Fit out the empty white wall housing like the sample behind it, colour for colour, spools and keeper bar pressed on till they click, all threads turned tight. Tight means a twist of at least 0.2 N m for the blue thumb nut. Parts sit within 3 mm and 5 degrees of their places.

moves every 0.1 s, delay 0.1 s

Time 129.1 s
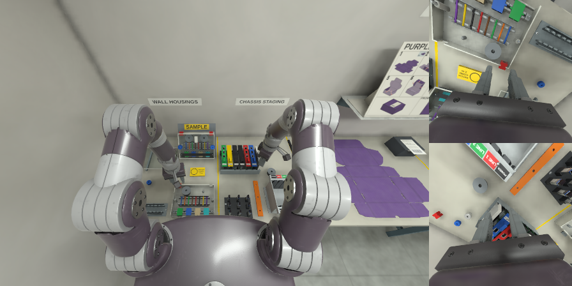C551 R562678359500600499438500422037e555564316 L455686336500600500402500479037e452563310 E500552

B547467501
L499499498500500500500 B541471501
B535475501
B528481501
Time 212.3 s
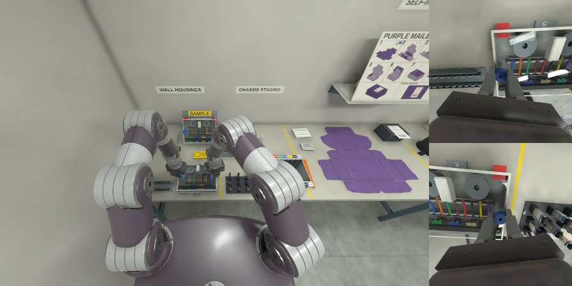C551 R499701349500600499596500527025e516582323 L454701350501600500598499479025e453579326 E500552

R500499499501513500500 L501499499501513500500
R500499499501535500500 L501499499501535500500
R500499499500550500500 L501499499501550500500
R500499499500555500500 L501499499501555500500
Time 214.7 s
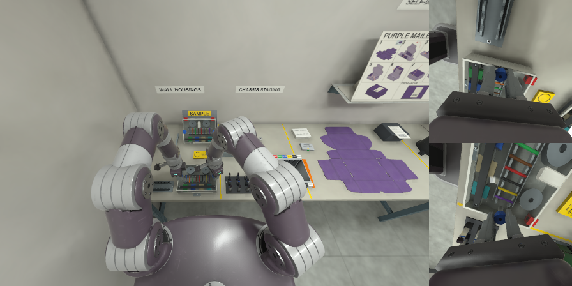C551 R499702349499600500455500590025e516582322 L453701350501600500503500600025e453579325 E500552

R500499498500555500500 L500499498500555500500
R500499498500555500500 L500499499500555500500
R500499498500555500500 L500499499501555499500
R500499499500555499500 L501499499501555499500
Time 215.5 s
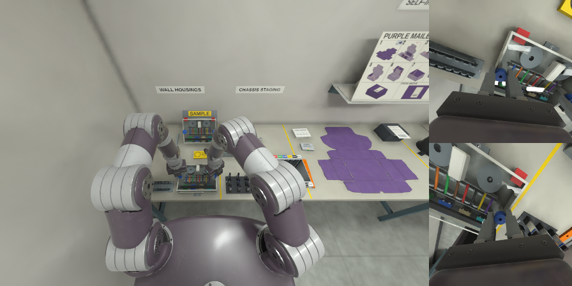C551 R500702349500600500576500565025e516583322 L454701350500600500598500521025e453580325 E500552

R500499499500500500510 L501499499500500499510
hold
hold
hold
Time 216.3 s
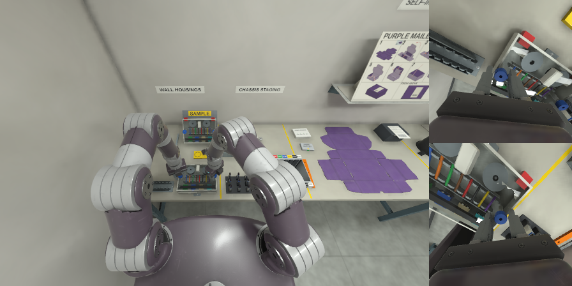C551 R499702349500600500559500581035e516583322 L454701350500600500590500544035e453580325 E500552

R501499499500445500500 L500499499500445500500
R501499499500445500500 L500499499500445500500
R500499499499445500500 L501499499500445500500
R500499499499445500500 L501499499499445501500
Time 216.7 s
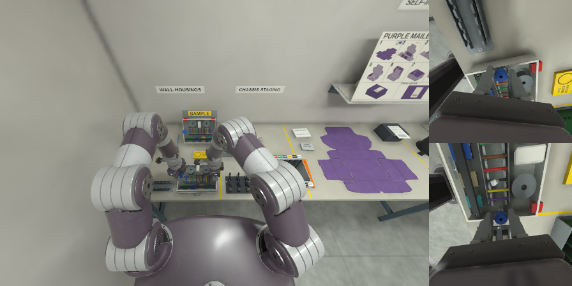C551 R499702349500600500479500598035e516582322 L454701350501600501528499596035e453579325 E500552

R501500499500445501500 L501499499499445501500
R501500499500446501500 L501499500500446500500
R501499499500446500500 L500499499500446500500
R500499499500445500500 L500499499500445500500
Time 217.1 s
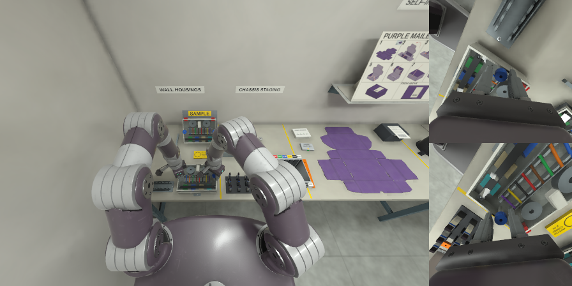C551 R499702349500600500414500551035e516583322 L454701350501600500447500585035e453579325 E500552

R500499499500445500500 L500499499500445500500
R501499500500445500500 L501499499499445500500
R501499499500445500500 L501499499499446500500
R501499499500445500500 L501499499500446500500
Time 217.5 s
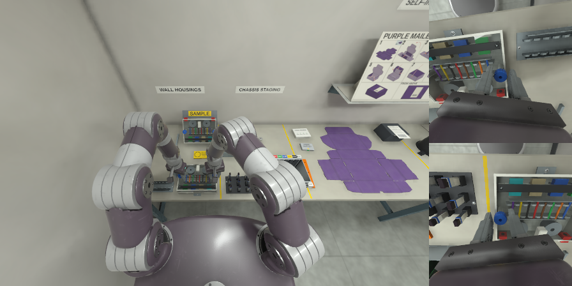C551 R499702349499600500405500470035e516582322 L454701350501600500402501518035e453579325 E500552

R500499499500446500500 L500499499500445501500
R500499499500445500500 L500499500500445501500
R501499499500445500500 L501499499500445500500
R501499499500445500500 L501499499500445500500
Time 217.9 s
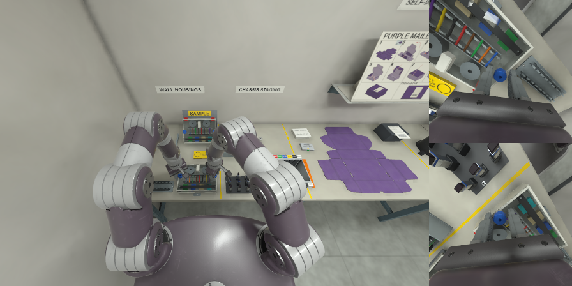C551 R499702349499600500459500409035e516582322 L453701350500600500420500440035e453579326 E500552

R501500499500445500500 L501499499500445500500
R500500499500445500500 L501499499500445500500
R500499499500445500500 L500499499500445500500
R501499500500445500500 L500499499499445500500
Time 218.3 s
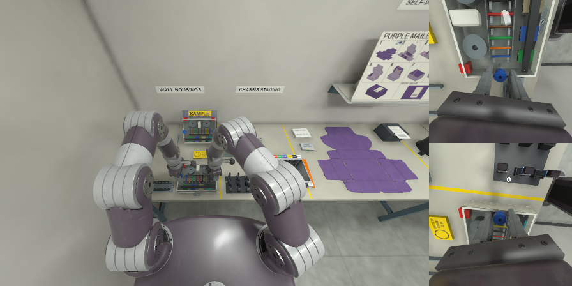C551 R499702349500600500540500408035e516583322 L454701350501600500492500400035e453579326 E500552

R501499500500445500500 L501499499499445500500
R500499499500445500500 L501499499500445500500
R500499499500445500500 L500499499500445501500
R501499499500445500500 L500499500500445501500
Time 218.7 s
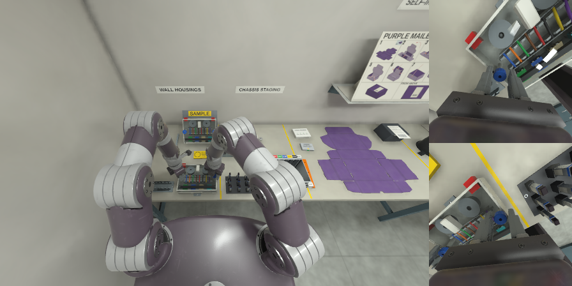C551 R499702349500600499595500468035e516583322 L454701350501600500568499427035e453579326 E500552

R501499499500449501500 L501499499500449500500
R501499499500469501500 L501499499500469500500
R501499499500489500500 L501499499500489501500
hold
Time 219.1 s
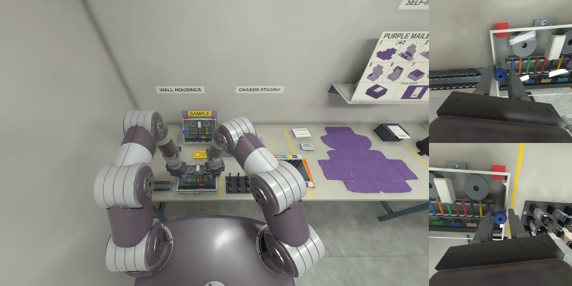C551 R499702349500600500596500526035e516583322 L454701350501600500597499478035e453579326 E500552

R500499499500500500477 L500499499500501500477
hold
hold
L501500499500500500500
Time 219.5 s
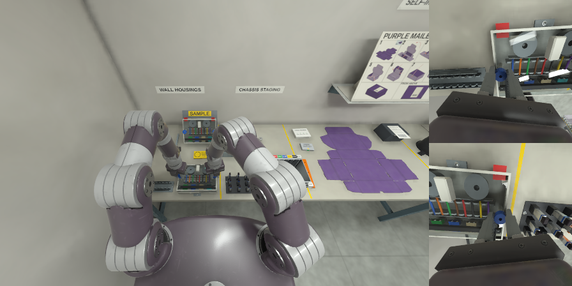C551 R499702349500600499596500527025e516583322 L453701350501600500597499478025e453579326 E500552

R500499499501504500500 L501500499500504500500
R500499499501524500500 L501500499500523500500
R500499499500544500500 L501500499500544500500
R500499499500553500500 L501500499501553500500
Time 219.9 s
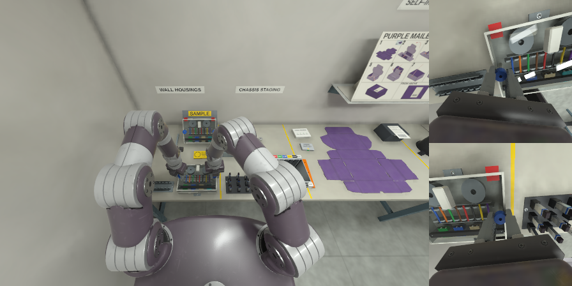C551 R499702349500600500600500503025e516583322 L453701350500600500589500455025e453579326 E500552

R501499499500555500500 L501500499501555499500
R501499499501555500500 L501500499500556499500
R501499499501555500500 L501500499500556500500
R501499499500555500500 L501500499500555500500
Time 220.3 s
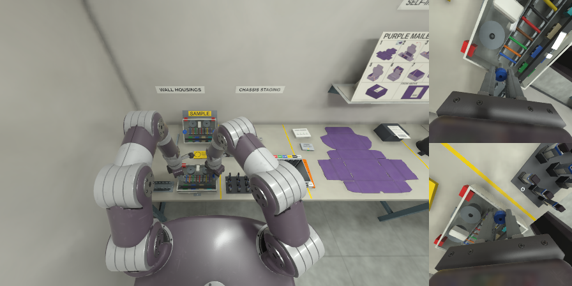C551 R499702349500600500570500428025e516583322 L454701350501600500527500404025e453579326 E500552

R501500499500555500500 L501500498500555499500
R501499499500555500500 L501500498500555499500
R501499499500555500500 L501500498501555500500
R501499498500555500500 L501500498501556500500
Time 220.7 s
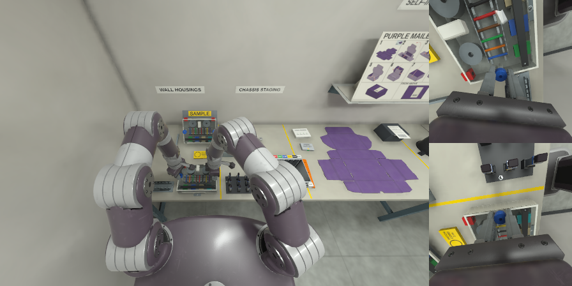C551 R499702349500600500493500400025e516583322 L453701350500600500447500415025e453579326 E500552

R501499498500555500500 L501500498500555499500
R501499498500555500500 L501500498500555499500
R501500498500555499500 L501500498500555499500
R501499498500555499500 L501500498500555499500
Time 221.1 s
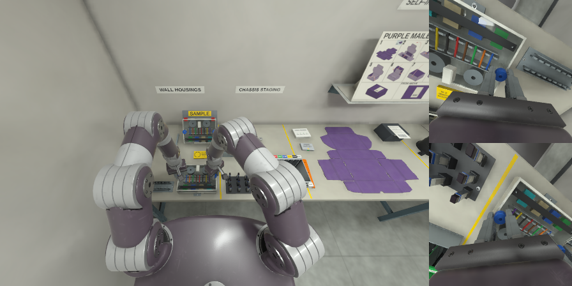C551 R499702349499600500421499438025e516583322 L453701350500600500401500483025e453579326 E500552

R501499498500555499500 L501500498500555499500
R501499498500555499500 L501500498500554499500
R501499498500555499500 L501500498500554499500
R501499497500555499500 L501500498500555499500
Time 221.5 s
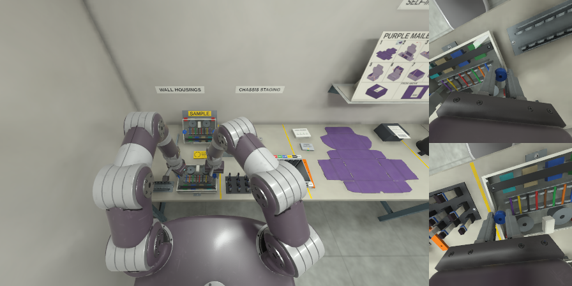C551 R499702350499600500402499517025e516583322 L453701350500600500421500561025e453579325 E500552

R500499498500554499500 L501500498500555499500
R500499498500554499500 L500500498500555499500
R500499498500555500500 L500500498500555499500
R500499498500555500500 L500500498500555499500
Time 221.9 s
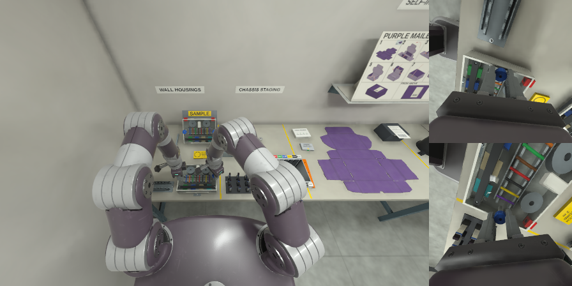C551 R499702350500600500446500584025e516583322 L453701350500600500493500600025e453579325 E500552

R500499498500555500500 L500500498500555499500
R500499498500555500500 L500500499500555500500
R500499498500555500500 L500500499501555500500
R500499498500555500500 L500500499501555499500
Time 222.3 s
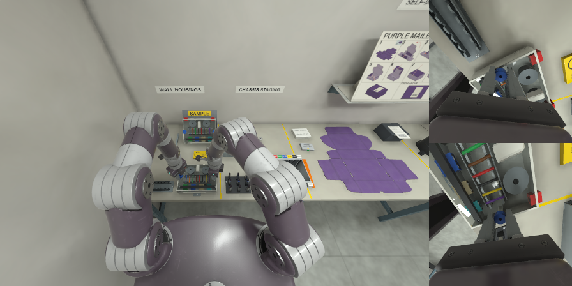C551 R499702349499600500527500596025e516583322 L453701350500600500569500572025e453579325 E500552

R500499499500551499500 L501500499501551499500
R500499499500532499500 L501499499500532499500
R500499499501511500500
R500499499501502500500
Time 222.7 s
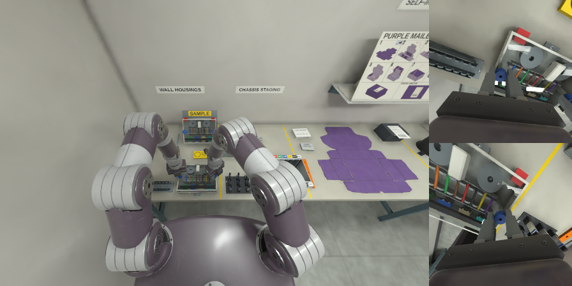C551 R500702349500600499576501565024e516583322 L453701350500600500598500521025e453580325 E500552

L501499499500500500500
hold
hold
R500499499500500500510 L501499499500500499510
hold
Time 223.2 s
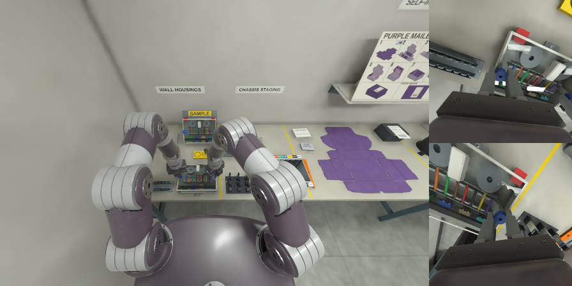C551 R499702349500600500577501564027e516583322 L453701350500600500598500521025e453580325 E500552

hold
hold
R501500499500496500500 L500499499500496500500
R501500499500478500500 L500499499500479501500
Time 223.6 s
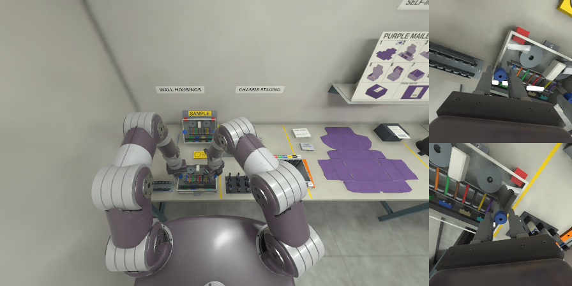C551 R499702349500600500576501565034e516583322 L454701350501600500598499521035e453580325 E500552

R500499499500459500500 L501499499500461501500
R500499499500450500500 L501499499500453500500
R501499499500449500500 L500499499500452500500
R501499499500449500500 L500499499500451500500
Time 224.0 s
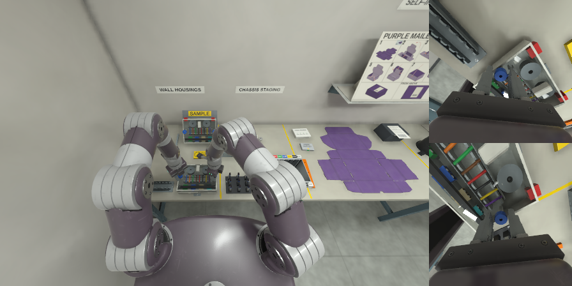C551 R499702349500600500525500597034e516583322 L454701350501600500570499571035e453579325 E500552

R500499499500449501500 L501500499500451500500
R500499499500449501500 L501500499500451501500
R501499500500449500500 L501499499499452501500
R501499500500449500500 L501499499499452500500
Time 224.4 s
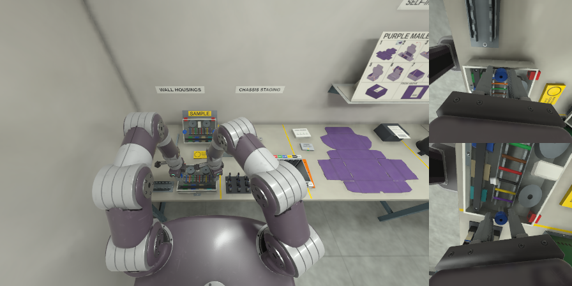C551 R499702349500600500450500587034e516583322 L454701350500600500503500600035e453579325 E500552

R501500499500448500500 L500499500500451500500
R501500499500448500500 L500499499500451500500
R500499499500449500500 L501499499500451500500
R500499499500449500500 L501499499500451500500
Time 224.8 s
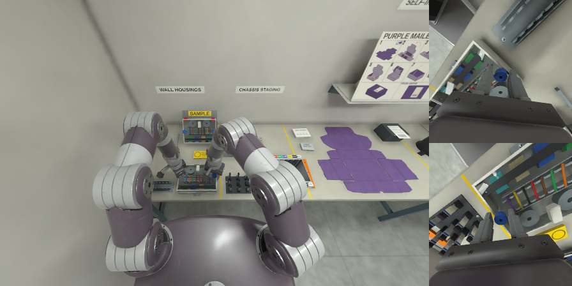C551 R499702349500600500403500526034e516583322 L454701350501600500435500576035e453579326 E500552

R501499499500449500500 L500499499499452500500
R501499499500449500500 L500499499499451500500
R500499499500449500500 L501499500500451501500
R500499499500449500500 L501499499500452501500
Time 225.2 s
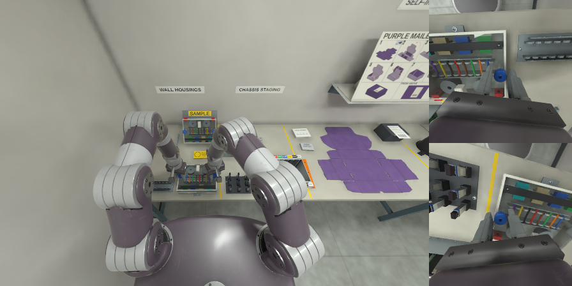C551 R499702349499600500413500451034e516583322 L453701350501600500401501511035e453579326 E500552

R501499499500449500500 L501499499500451500500
R501499499500449500500 L500499499500451500500
R501499499500448500500 L500499499500451500500
R500500499500449500500 L501499499500452500500
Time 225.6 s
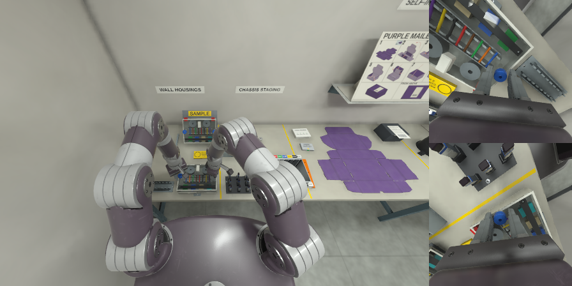C551 R499702349499600500473500404034e516583322 L453701350501600500419501441035e453579326 E500552

R500500499500449500500 L501499499499451500500
R501499499500449500500 L501499499499451500500
R501499499500449500500 L500499499500452500500
R501499499500449500500 L500499499500452501500
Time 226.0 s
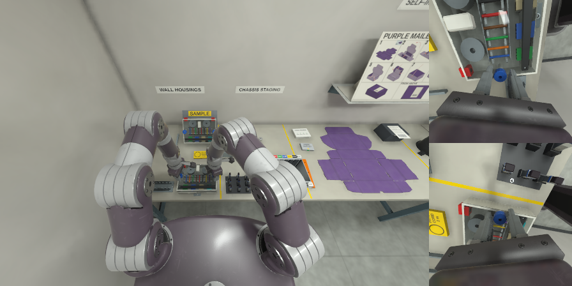C551 R499702349500600500548500413034e516583322 L454701350501600500480500402035e453579326 E500552

R500499499500449500500 L501499499500451501500
R500499499500449500500 L501500499500451500500
R501499499500449500500 L500499499500452500500
R501499499500449500500 L500499499500451500500
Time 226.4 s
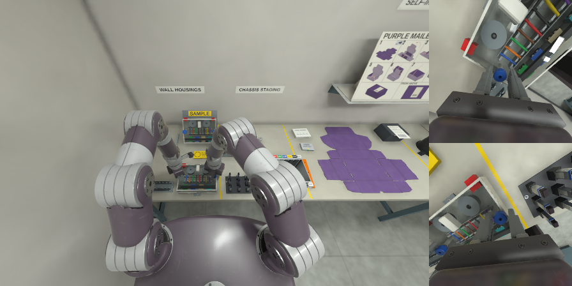C551 R499702349500600500596500472034e516583322 L453701350501600500551500414035e453579327 E500552

R501499499500452500500 L501499499500454500500
R500499499500470501500 L501499499500472501500
hold
R501500499500499500500 L501499499500499500500
